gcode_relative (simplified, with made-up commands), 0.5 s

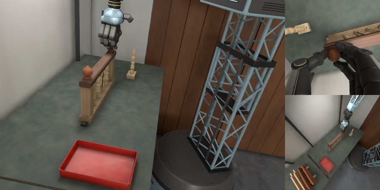R 603 -138 239, 0 0 -100, 63 77 0, 31, tips 0 -24 175, 30 14 176, 0 30 179, -30 14 175. Camera 772 954 571, -28 -83 -49, -96 25 13

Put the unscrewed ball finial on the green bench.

G91 G1 X1.8 Y-2.5 Z4.9 A0.0 B0.0 C48.7 S16.2
M100 (thumb) 0.0 -8.1 2.9
M100 (index) 0.0 3.3 1.0
M100 (middle) 0.0 3.3 0.9
M100 (ring) 0.0 2.2 1.0
